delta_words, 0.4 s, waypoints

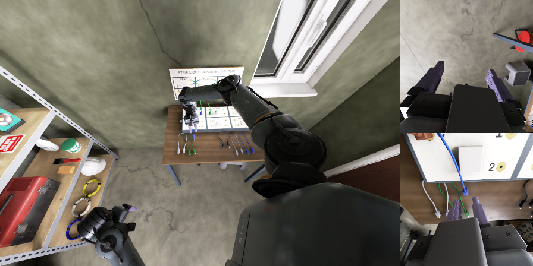R -49 786 530, 6 97 -23, 98 -1 21, 28. L -332 718 -8, 0 100 0, 36 0 93, 94. Base. Head -69 57. Camera 1668, 0 84 54, 100 0 0

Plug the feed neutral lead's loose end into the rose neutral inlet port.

R down 53 near 12 tipaway 5 cw 5 tipright 5 L right 0 B500500500 E500500
